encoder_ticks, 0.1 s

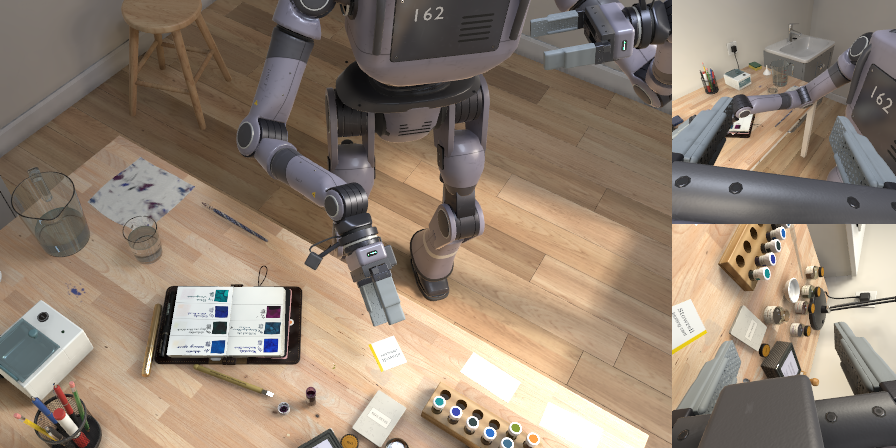R joints 27 27 -27 96 18 -49 -68, 618 -220 155, 86 18 -49, 48 8 87, 94. L joints 59 31 -20 111 -61 78 -33, 359 76 487, -16 -96 -22, -97 20 -15, 94. Torso joints 387. Camera 1149 -423 1137, -60 13 -79, 19 98 1
2353,2354,1743,3140,2248,1488,1270,94,2716,2406,1821,3315,1359,2937,1668,94,387

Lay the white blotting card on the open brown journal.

2377,2347,1704,3122,2282,1425,1249,94,2716,2406,1821,3315,1359,2938,1668,94,387
